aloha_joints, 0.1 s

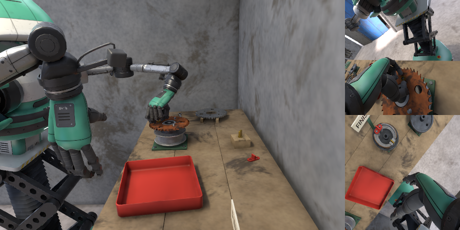R joints 89 77 -54 101 -77 110 -62, 451 -337 1045, 1 74 -67, -1 -67 -74, 96, tips 15 -12 123, 21 106 124, 4 106 125, -13 107 122, -28 104 102. L joints 101 35 -92 73 128 -95 -101, 504 128 912, 0 -1 -100, 77 64 -1, 10, tips 18 -30 107, 18 -65 108, 6 -44 74, -10 -41 66, -21 -39 60. Torso joints 201. Base. Camera 654 -775 1249, -10 94 -32, 99 8 -7
[1.759, 0.614, -1.611, 1.279, 2.230, -1.666, -1.762, 0.10, 0.018, -0.030, 0.107, 0.018, -0.065, 0.108, 0.006, -0.044, 0.074, -0.010, -0.041, 0.066, -0.021, -0.039, 0.060, 1.549, 1.346, -0.940, 1.756, -1.344, 1.924, -1.082, 1.00, 0.015, -0.012, 0.123, 0.021, 0.106, 0.124, 0.004, 0.106, 0.125, -0.013, 0.107, 0.122, -0.028, 0.104, 0.102, 0.201, 0.000, 0.000, 0.000]

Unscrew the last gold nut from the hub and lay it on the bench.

[1.760, 0.600, -1.613, 1.265, 2.222, -1.684, -1.781, 0.10, 0.018, -0.029, 0.106, 0.018, -0.065, 0.108, 0.006, -0.044, 0.074, -0.010, -0.041, 0.065, -0.022, -0.040, 0.059, 1.549, 1.346, -0.940, 1.756, -1.343, 1.924, -1.082, 1.00, 0.015, -0.012, 0.123, 0.021, 0.106, 0.124, 0.004, 0.106, 0.125, -0.013, 0.107, 0.122, -0.028, 0.104, 0.102, 0.201, 0.000, 0.000, 0.000]
